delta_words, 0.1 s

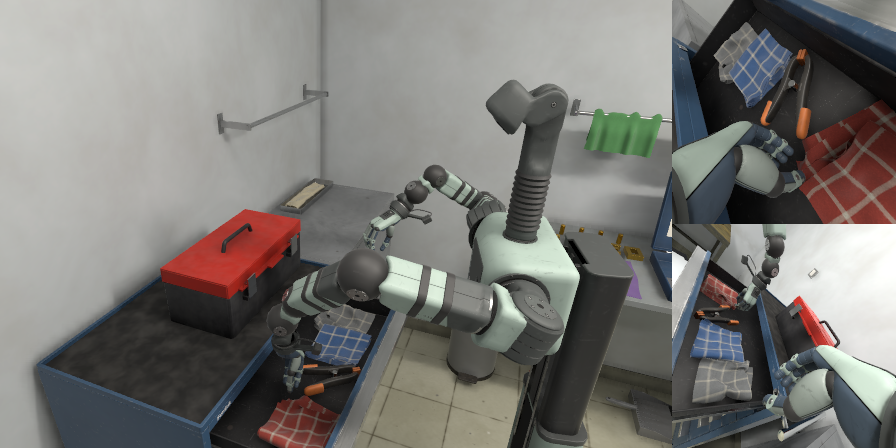R 135 658 1195, -18 98 -9, -88 -21 -42, 22, tips 13 22 104, 18 57 105, 3 56 105, -11 57 103. L -91 830 817, -9 90 -43, -19 -44 -88, 22, tips 13 -22 105, 17 -57 105, 3 -57 106, -11 -57 102. Base. Camera 1734, 1 44 90, 100 -2 0

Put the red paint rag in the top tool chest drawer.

R right 0 close 1t500500500i500500499m500500500r500500500 L right 3 up 14 away 3 tipaway 1 ccw 2 close 1t500501500i500500500m500500500r500500500 B500500500
